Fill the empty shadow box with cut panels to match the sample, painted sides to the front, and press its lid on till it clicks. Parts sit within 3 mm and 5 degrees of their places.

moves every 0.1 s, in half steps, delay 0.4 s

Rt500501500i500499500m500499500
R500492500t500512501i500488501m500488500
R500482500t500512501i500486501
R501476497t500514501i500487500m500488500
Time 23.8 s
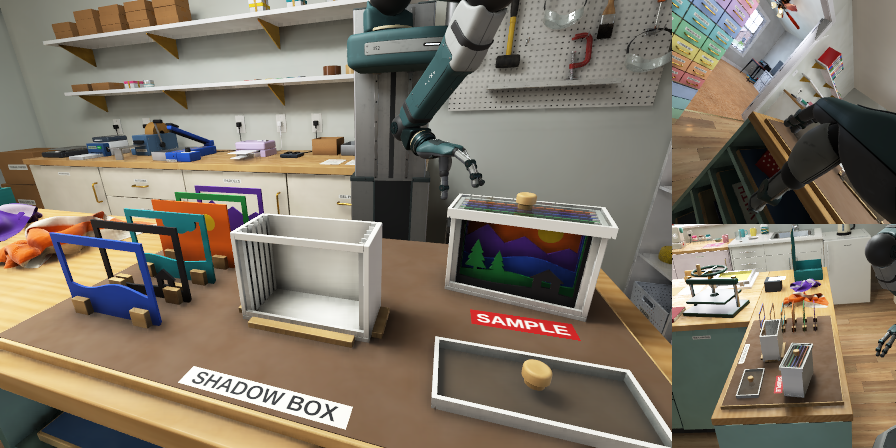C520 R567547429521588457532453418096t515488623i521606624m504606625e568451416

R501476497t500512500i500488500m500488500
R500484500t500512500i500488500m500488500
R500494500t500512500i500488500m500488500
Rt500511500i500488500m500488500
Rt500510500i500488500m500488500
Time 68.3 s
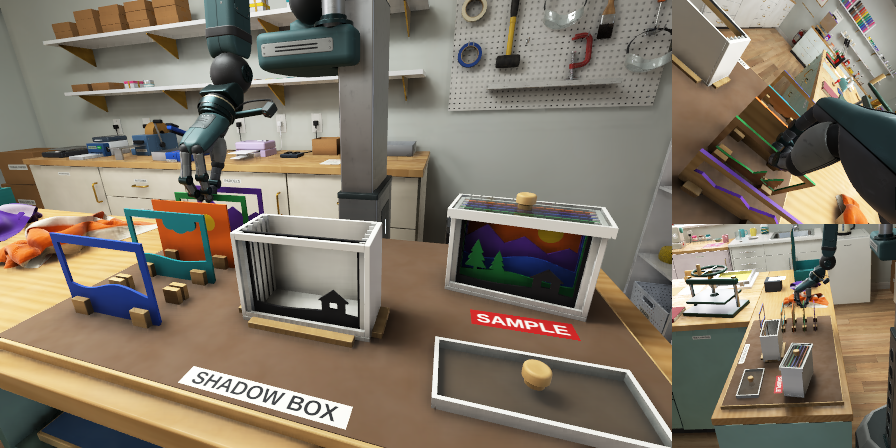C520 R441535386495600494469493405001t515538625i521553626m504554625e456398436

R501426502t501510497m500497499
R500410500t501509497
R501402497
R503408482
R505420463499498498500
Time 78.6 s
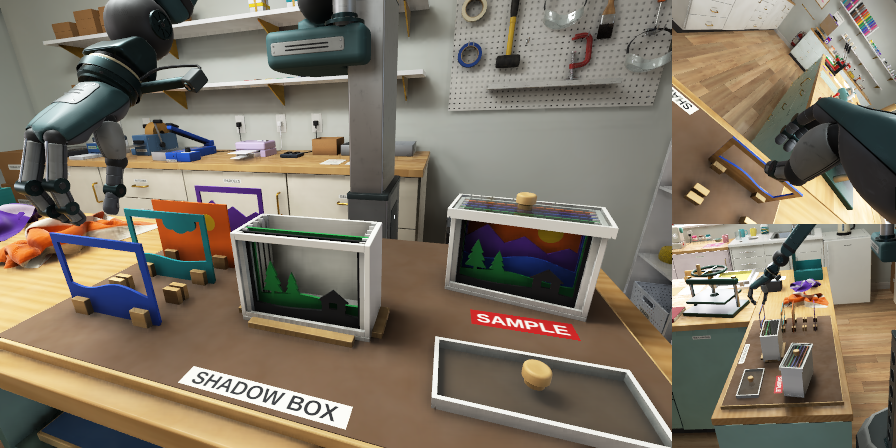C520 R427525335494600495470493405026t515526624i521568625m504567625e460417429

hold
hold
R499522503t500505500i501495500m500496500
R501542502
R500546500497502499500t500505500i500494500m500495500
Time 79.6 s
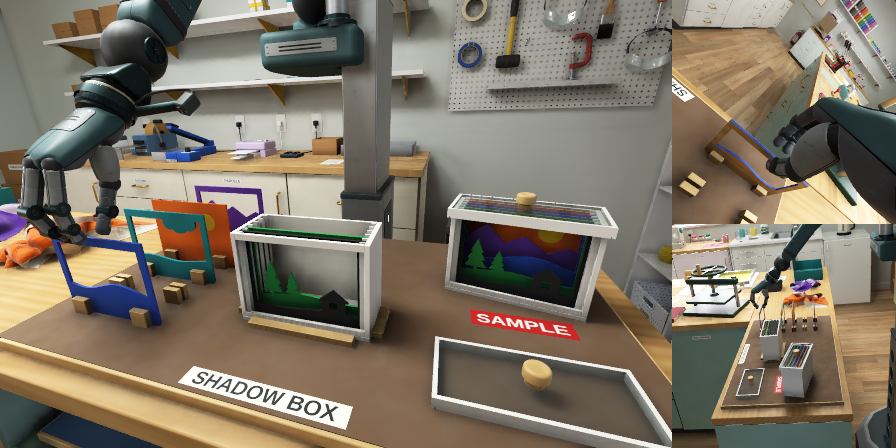C520 R424533336495600494469493405016t515531624i521562626m504563625e455422430

Rt500504500i500495499m500495500
Rt499504500m500495500
Rt500502499i500497499m501500500
R500496500t500506498i499495499m501500499
R500482500t501510496i499492497m501499498
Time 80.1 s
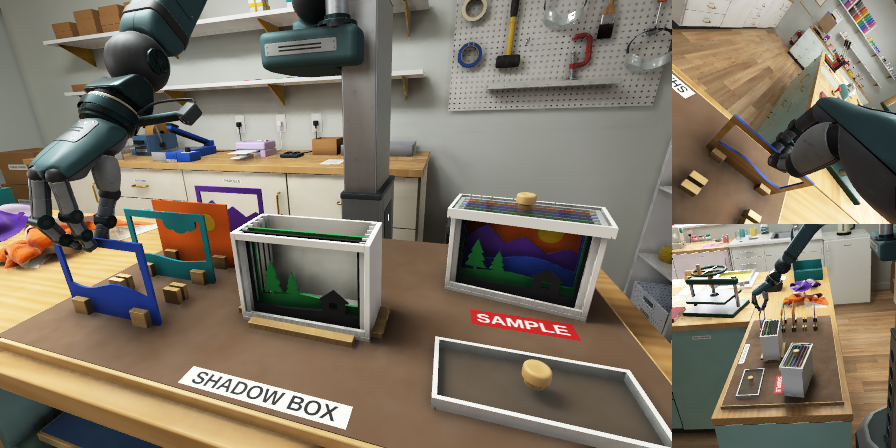C520 R424535337494600494469492405002t516537624i521553626m504555625e455425429

R500462500
R503438501t501511497i499491497m500497499
R505418503t501510497
R513402506
R523398512502498499500
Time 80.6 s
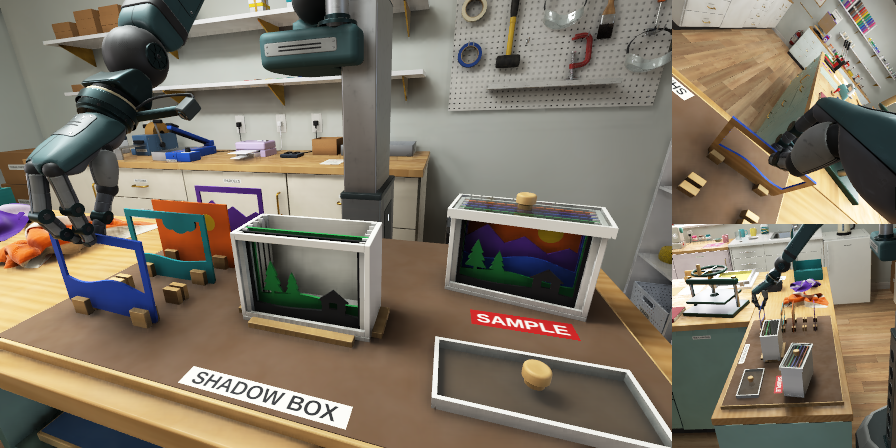C520 R424533337494600494469492405000t515538624i521552626m505553625e455423429

R540410521501496497500
R560430529501496497500
R575460537501496496500
R578486540500496494500
R567500533500498494500
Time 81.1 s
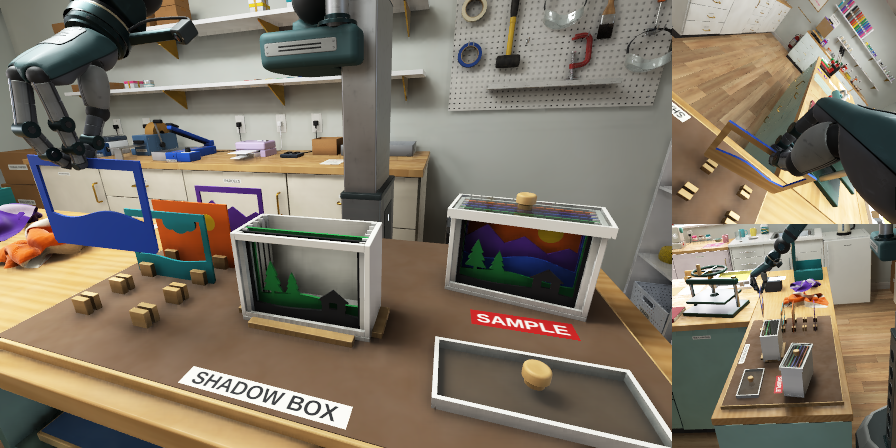C520 R427509338495600494470492405000t515538624i521550626m504553625e458404433

R549502522
R527502512499500498500
hold
R502498499500500500500
hold
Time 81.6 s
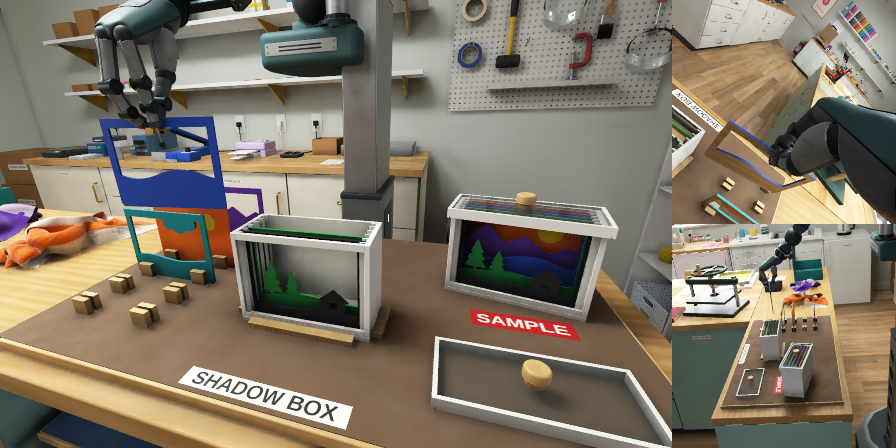C520 R445502347499600493472493404000t515538624i521550626m504553625e465388438

hold
hold
B497500500
B487500500
B473500500
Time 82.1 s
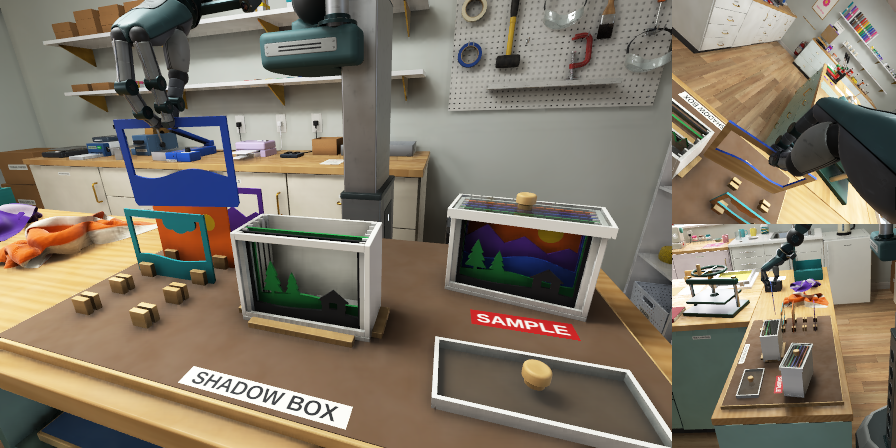C520 R447502348500600493473493404000t515538624i521550626m504553625e467387439

B459500500
B449500500
B442500500
B439500500
Rt503511496i499493497 B439500500
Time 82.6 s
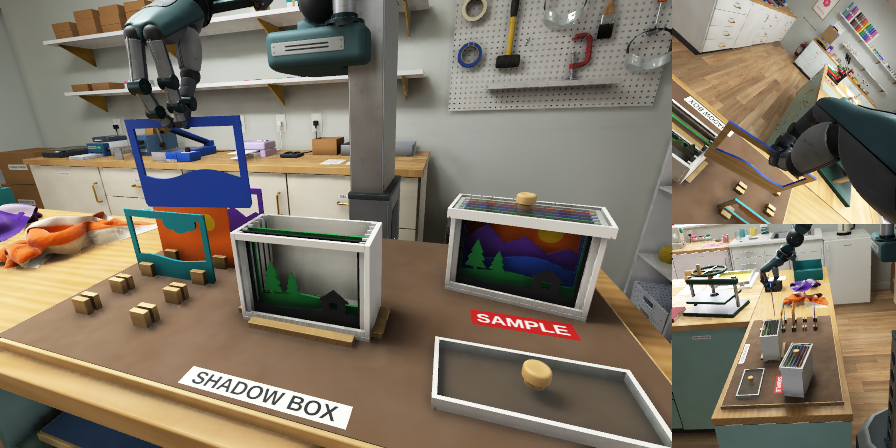C520 R452502347500600492473493404000t515538624i521550626m504553625e472387437

B443500500
B451500500
Ri500496498 B462500500
B475500500
B488500500
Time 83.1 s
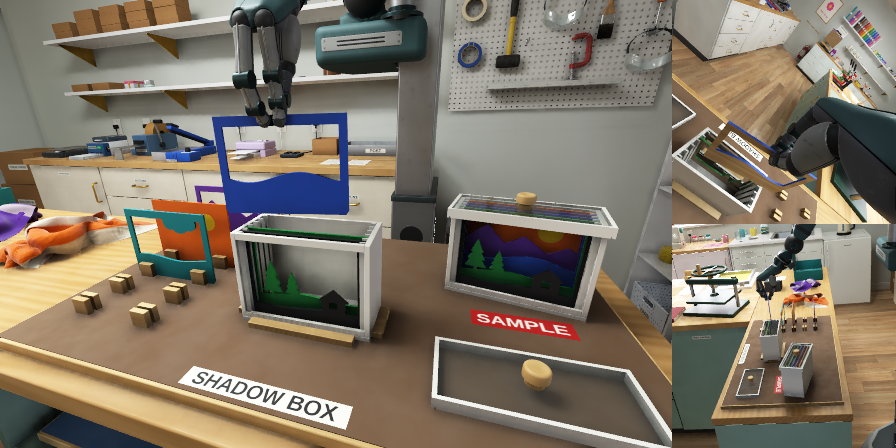C520 R485502336500600493473493404000t515537624i521550625m504553625e501387428

hold
hold
hold
hold
hold
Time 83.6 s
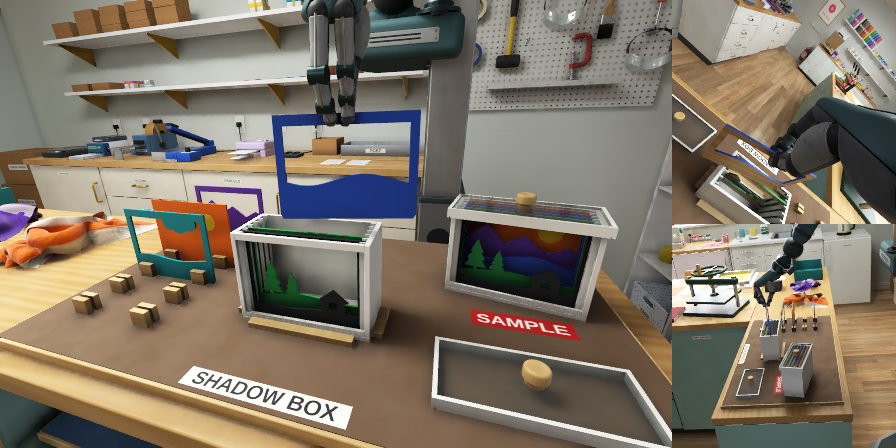C520 R499502332500600493473493404000t515537624i521549625m504553625e518387422

hold
hold
B497500500
B486500500
B474500499
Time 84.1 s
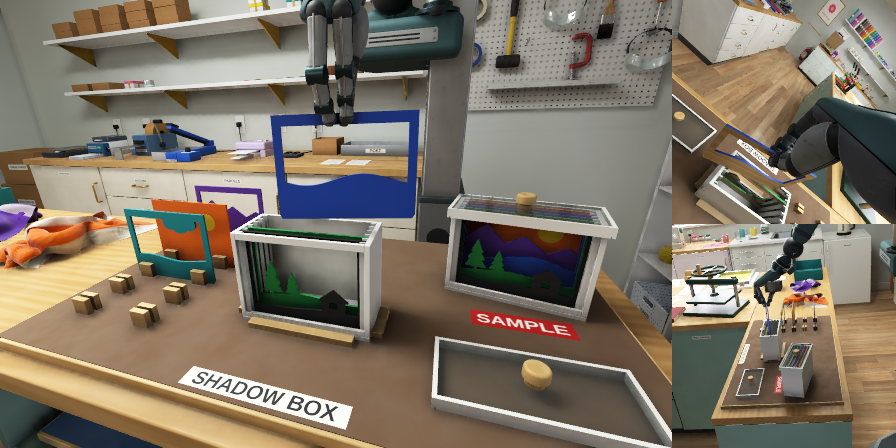C520 R499502332500600493473493404000t515537624i521549625m504553625e518387423

B470500499
B479500499
hold
hold
hold
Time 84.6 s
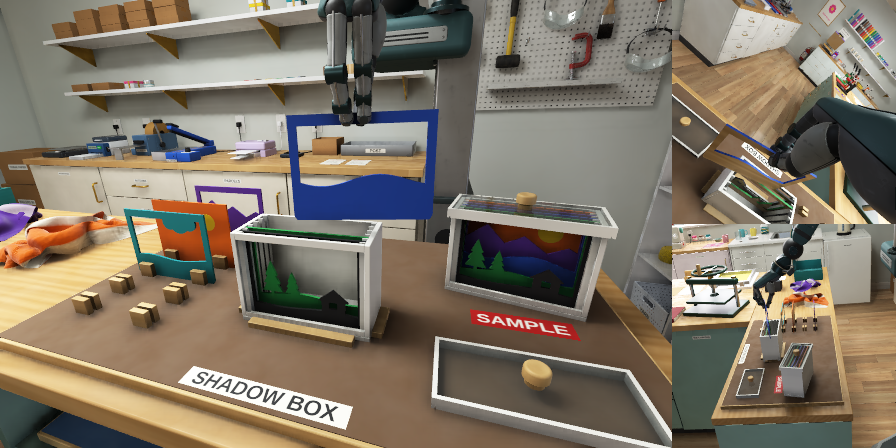C520 R505502330500600493472493404000t515537624i521549625m504553625e523387421

hold
hold
hold
hold
R483500505500502500500t504513496i500497499
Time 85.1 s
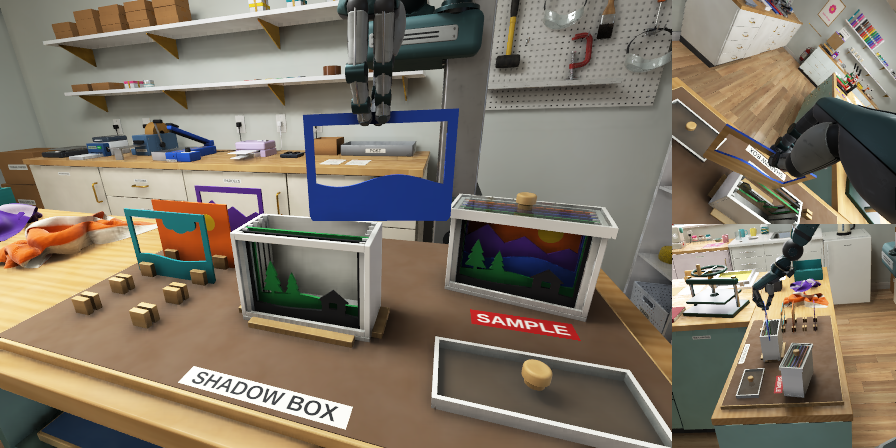C520 R508502329500600492472493404000t515537624i521549625m504553625e528387419

R468500510500506500500
R449500517501512497500
R431500520500520494500
R427502521499522492500
R433502521500520494500
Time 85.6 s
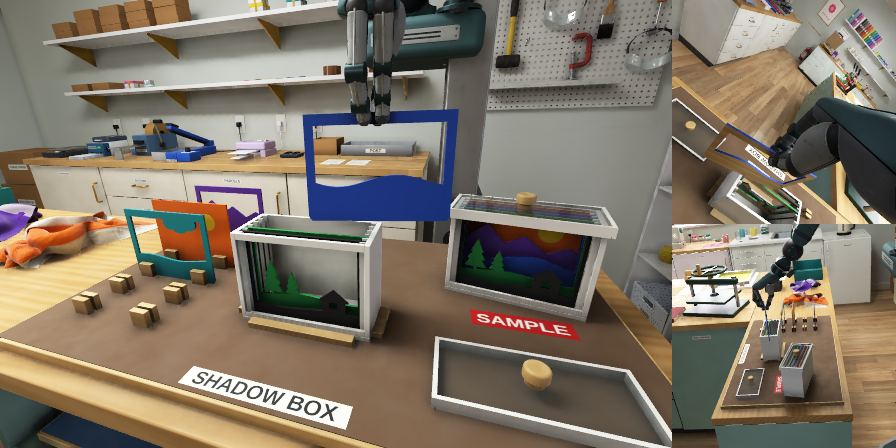C520 R506502329500600493471493404000t515537624i521549625m504553625e528387419

R449504517501514497500
R464508512
R481514506
R492516502
R494512502
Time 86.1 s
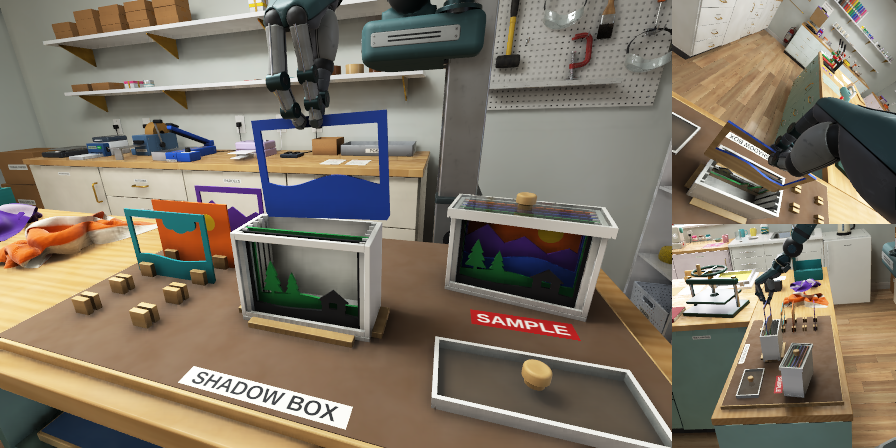C520 R490502334504600493456495411000t516537624i522550626m504553625e520387422

R491508505
R493508504
R497512503500500500500
R502514499
R506514498
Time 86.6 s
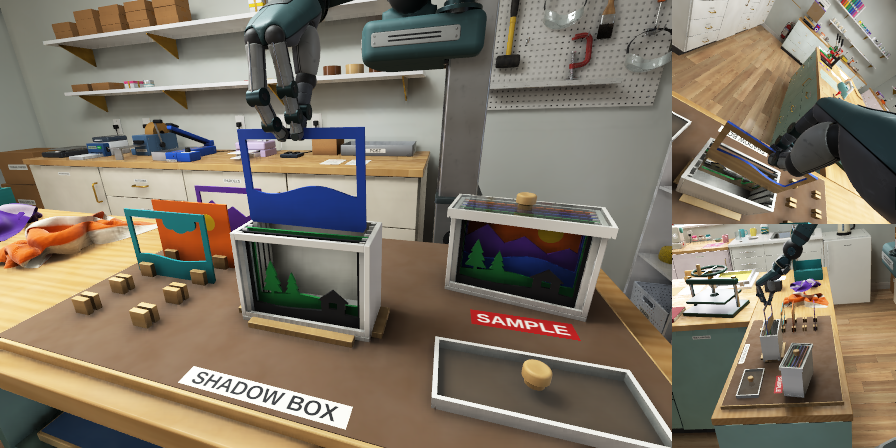C520 R486505335503600493454495411000t516538624i522550626m504553625e518389421

R504510499
hold
hold
hold
R502478499t501512496m500498499
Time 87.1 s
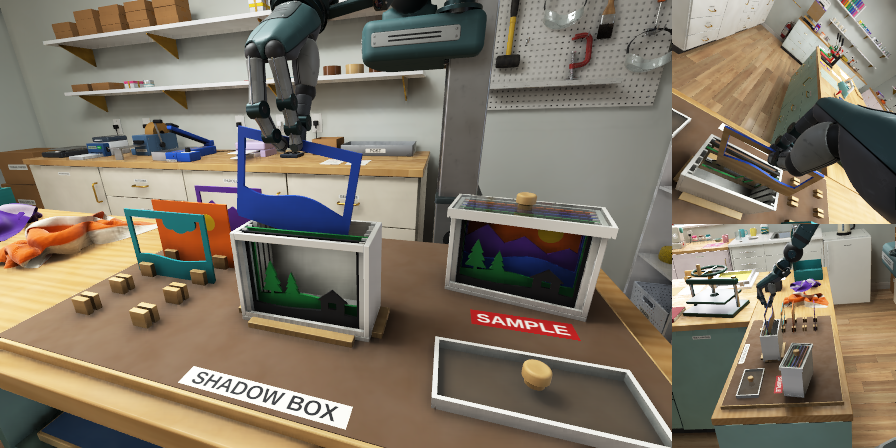C520 R486508335503600493454495411000t517538624i522551626m504553625e517391420

R504458499
R516454499500498500500
R532462496500496500500
R549476490501490502500
R559492487501486502500
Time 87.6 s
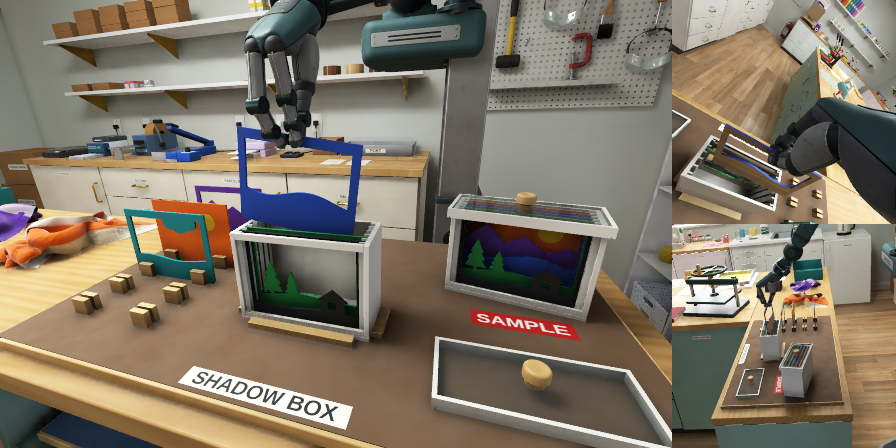C520 R486506335503600493454495411000t516538624i522551626m504553625e517390421

R551508490499490503500
R536518495498494501500
R518518498500496500500
R506514498
R490510503
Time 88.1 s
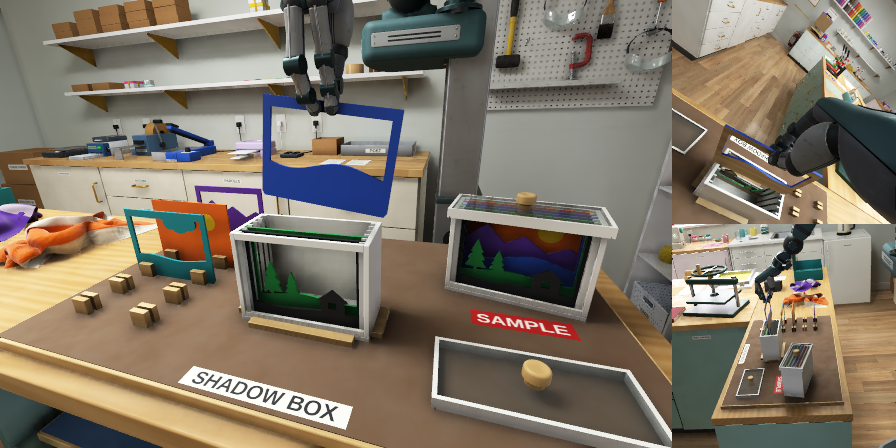C520 R495499334503600493460495408000t516538624i522551626m504553625e522384422

R479508507501500502500
R472508511501500504500
R470510510501500504500
R470512510501500504500
R473512509501500504500
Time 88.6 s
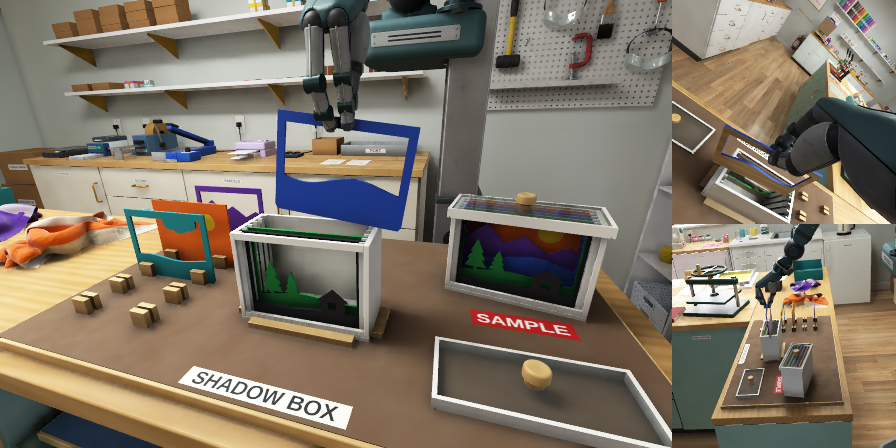C520 R499503333502600493463494407000t516538624i522551626m504553625e524387421

R482510508
R489502506501500502500
R495484504
R496470501
R485476500501500502500
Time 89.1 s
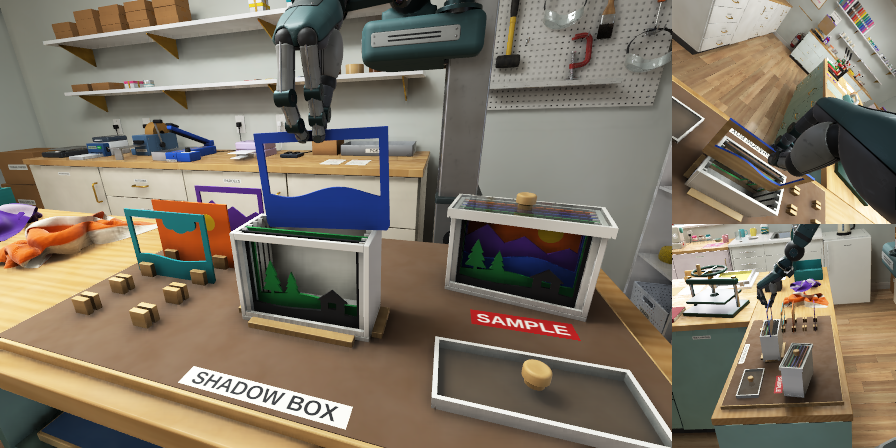C520 R491506335499600494463494407000t516538624i522551626m504553625e520389421

R474488498501500504500
R480498498
R491500499
hold
hold
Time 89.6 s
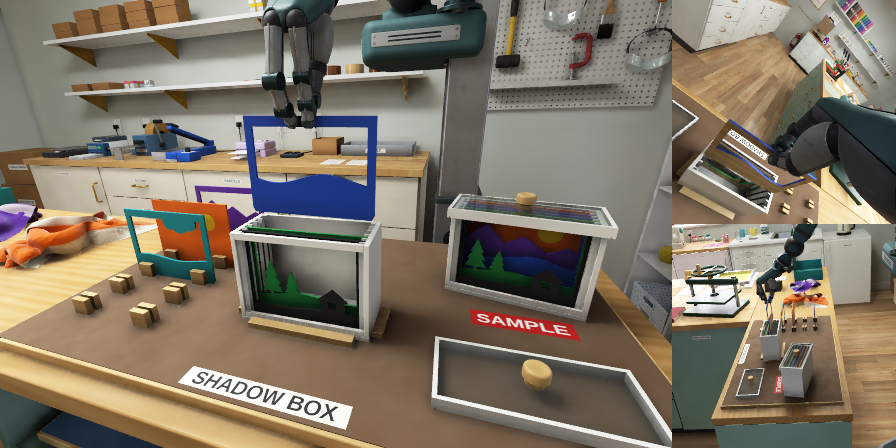C520 R489502336497600495463494407000t516538624i522551626m504553625e520386422

R503506501496502499500
R504514501493504498500
R504516501
R504514499t500512496
R504510499
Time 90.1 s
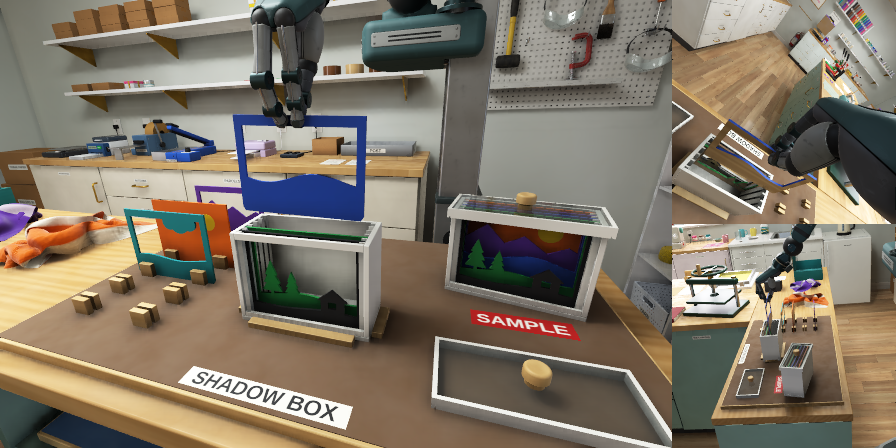C520 R487502335496600495463494407000t516538624i522551626m504553625e519387422

R506504498
R504504499
R502508499
R498514501
R498516501
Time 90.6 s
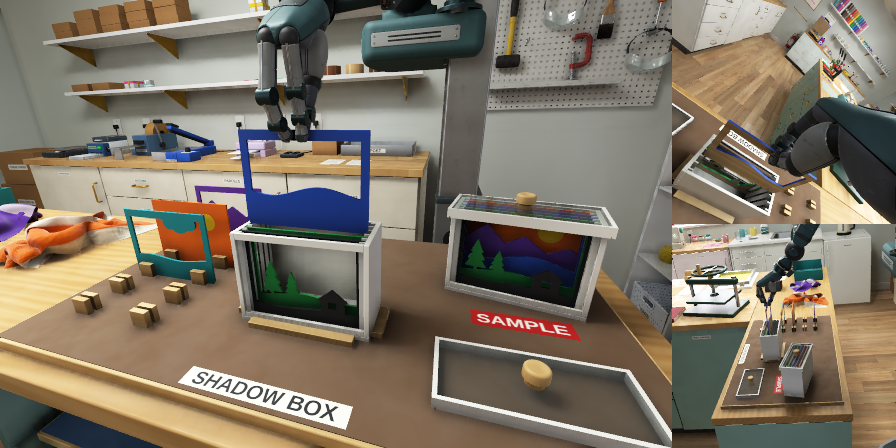C520 R488506335497600492462492408000t516538624i522551626m504553625e519389421

R499512503
hold
hold
hold
R498514501
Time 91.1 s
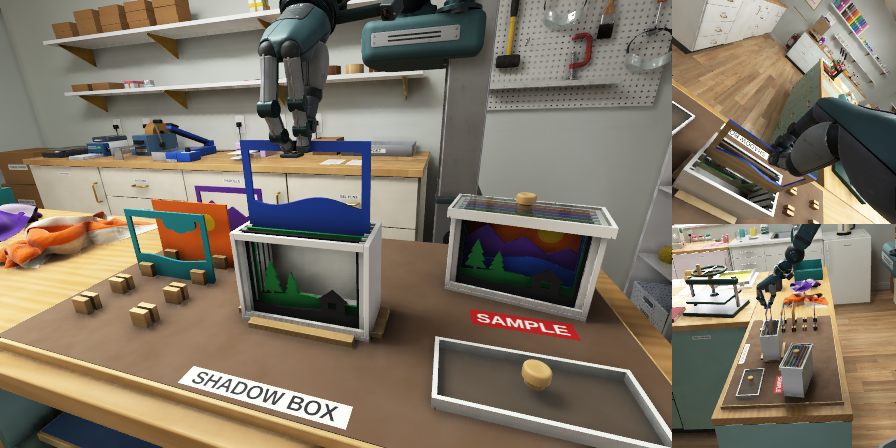C520 R488509335497600492462492408000t516538624i522551626m504553625e518391420

R498530501
R499548503
R501560502
R500564500
R500558500
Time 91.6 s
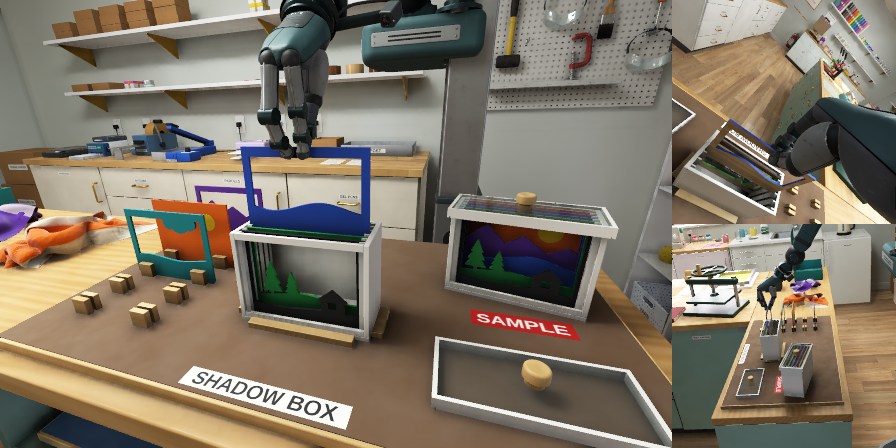C520 R488510335497600492462492408000t516538624i522551626m504553625e518392419

R501544502
R501528502
R500512500
hold
hold
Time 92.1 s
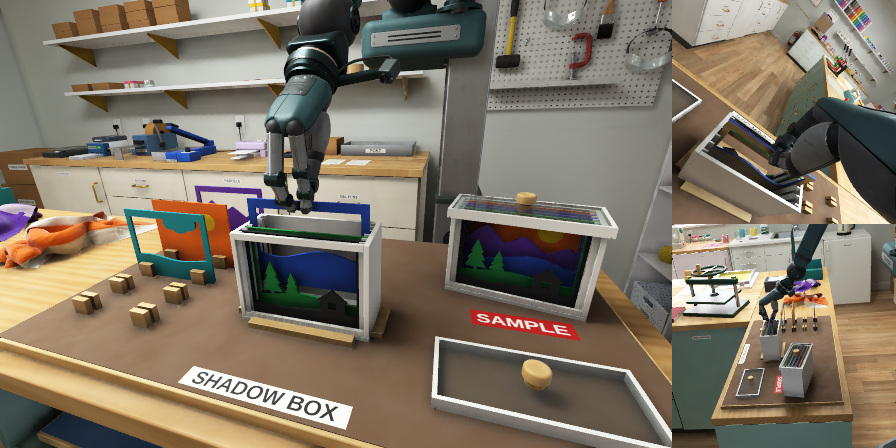C520 R488526335497600493462492408000t516538624i522551626m504553625e516403415

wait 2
R501502502t501506498i500498499m500499500
Rt500499500i500501500m500499500
R500502500t500498500i500502501m500502500
Rt500496500i500507502m500505500
R501496502t500491500i501515500m500511500
R501490502t500488500i500518499m500512500
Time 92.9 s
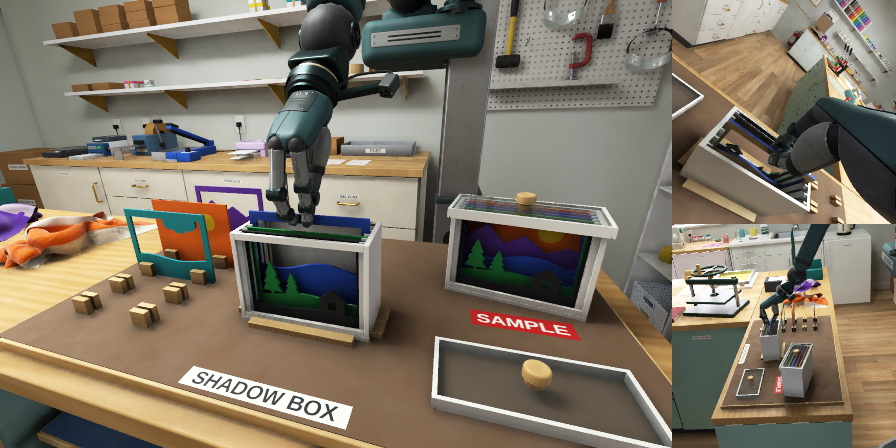C520 R488529335497600492462492408000t516537624i522551626m504553625e516406414

R503480510t500493500i499512499
R509476520i499505499
R520482544t500501500
R533492565500498500500
R541498581501496502500
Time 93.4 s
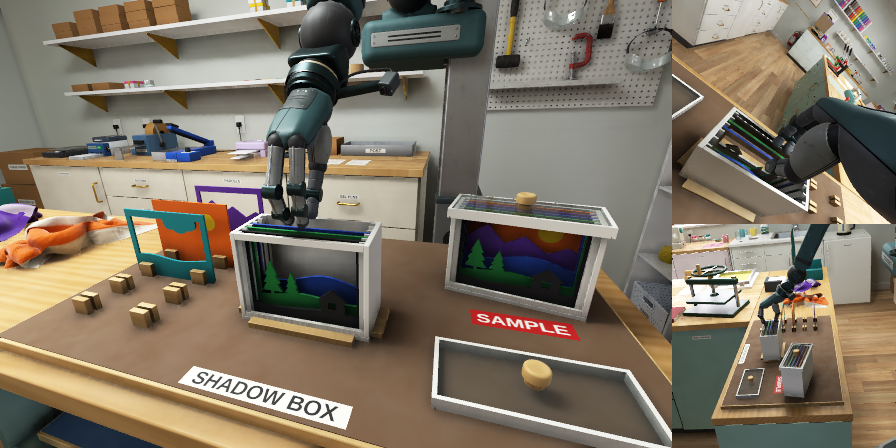C520 R488528336497600492462492408024t516526625i522565626m504565625e516406414

R543500589503494503500
R546502590503492503500
R546502590503492503500
R542500585503494503500
R537500576503496501500
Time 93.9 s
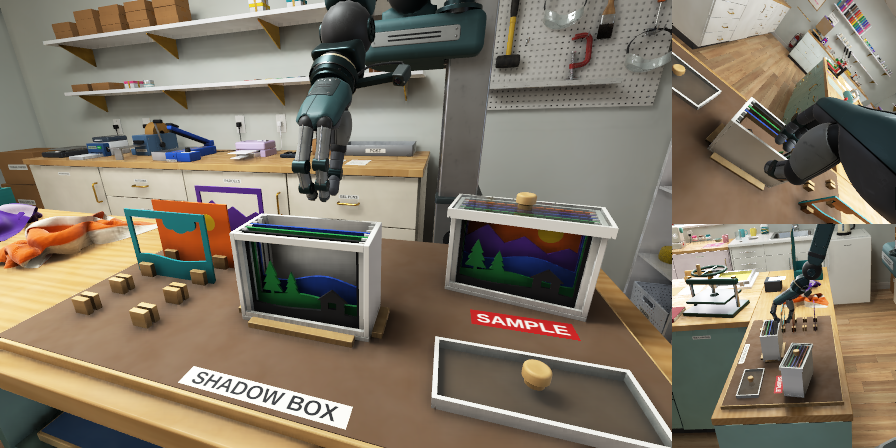C520 R494525349497600492463491407026t516526625i521567625m504567625e518396418

R530500560
R522500543502498499500
R512500524
hold
hold
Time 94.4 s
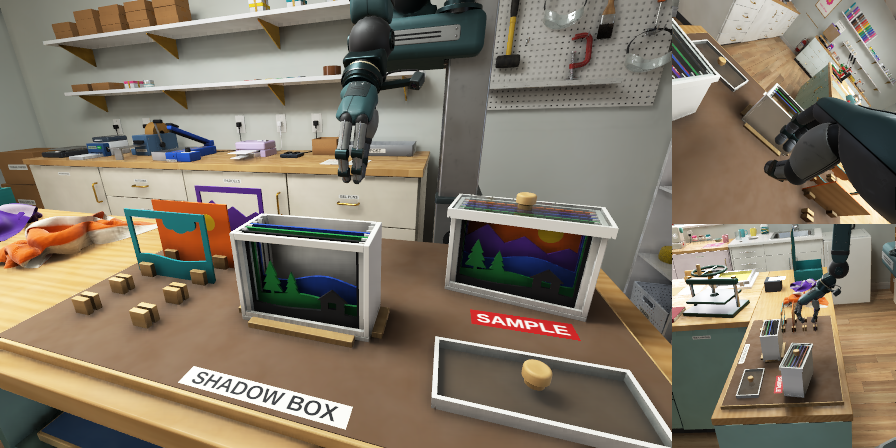C520 R506525374494600494469492405026t516526625i521567625m504567625e520388421

R499500498
hold
B506500500
B518500500
B531500500
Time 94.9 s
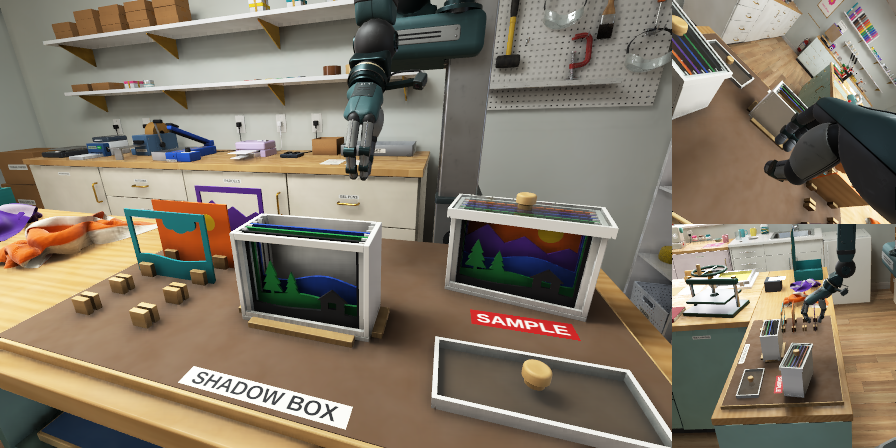C520 R508525378494600494470493405026t516526625i521567625m504567625e521387421

B543500500
B552500500
B559500500
B563500500
B564500501
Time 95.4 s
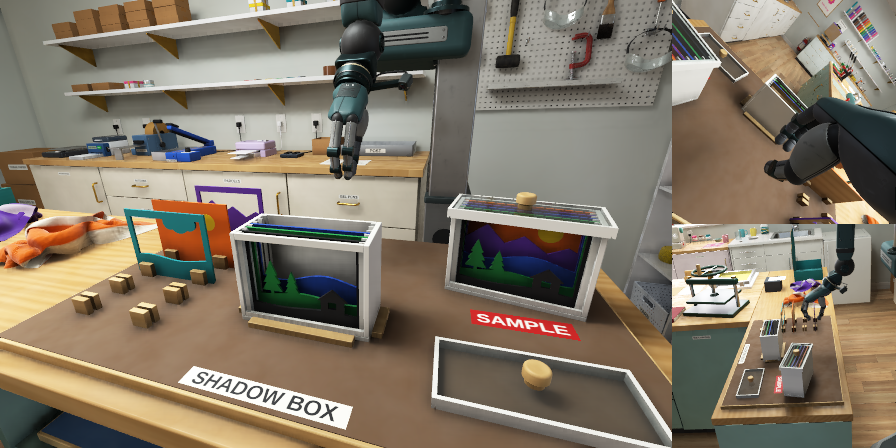C520 R502525380494600494470493405026t516526625i521567625m504567625e514387423

B563500501
B560500500
B553500500
B544500500
B533500500
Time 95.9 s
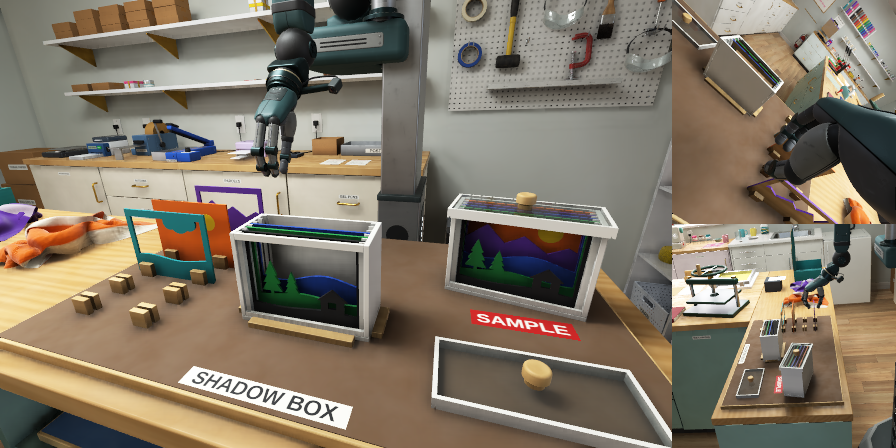C520 R468525390494600494470493405026t516526625i521567625m504567625e485387433

B521500500
B509500500
hold
hold
hold
